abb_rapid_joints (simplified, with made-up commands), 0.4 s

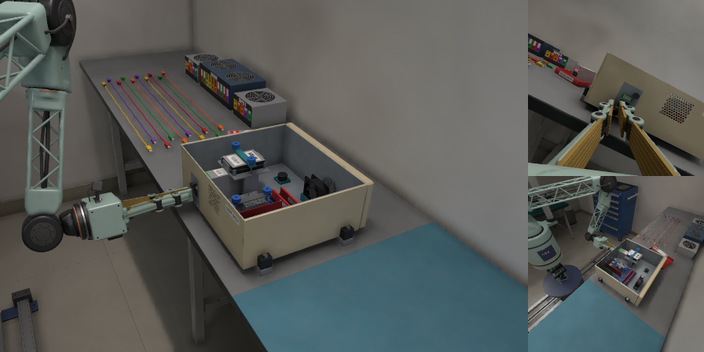R joints -59 77 132 -118 104 6, 604 389 845, 100 1 -1, 1 -94 33, 13. Torso joints 149. Base. Camera 282 -554 1512, 44 73 -52, 87 -49 5
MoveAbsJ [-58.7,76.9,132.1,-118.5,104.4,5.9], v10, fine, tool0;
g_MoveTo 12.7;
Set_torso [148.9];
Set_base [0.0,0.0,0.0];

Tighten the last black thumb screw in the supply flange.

MoveAbsJ [-58.3,77.1,132.4,-118.3,104.8,43.3], v20, fine, tool0;
g_MoveTo 7.1;
Set_base [0.0,0.1,0.0];
